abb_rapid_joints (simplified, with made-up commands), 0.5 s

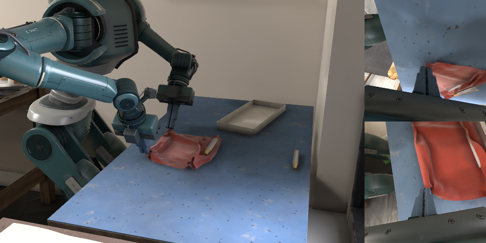R joints 89 104 -120 136 -84 49 -59, 247 -277 32, 9 52 -85, 98 -17 0, 1. L joints 48 22 -75 120 61 -74 -11, 282 -77 34, -9 -54 -84, 99 -15 -1, 2. Torso joints 317. Base. Camera 502 -1341 475, -13 94 -32, 99 15 1
T_ROB_R: MoveAbsJ [89.2,103.6,-119.8,135.7,-83.6,48.7,-59.2], v10, fine, tool0;
T_ROB_R: g_MoveTo 1.4;
T_ROB_L: MoveAbsJ [47.8,21.7,-74.6,119.8,61.1,-73.5,-11.0], v10, fine, tool0;
T_ROB_L: g_MoveTo 2.0;
Set_torso [317.2];
Set_base [0.0,0.0,0.0];

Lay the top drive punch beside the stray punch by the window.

T_ROB_R: MoveAbsJ [91.8,106.3,-121.2,137.9,-84.5,50.9,-58.8], v30, fine, tool0;
T_ROB_R: g_MoveTo 18.4;
T_ROB_L: MoveAbsJ [47.8,21.9,-74.7,122.2,60.6,-74.5,-8.9], v30, fine, tool0;
T_ROB_L: g_MoveTo 18.0;
Set_base [-0.2,0.0,0.0];
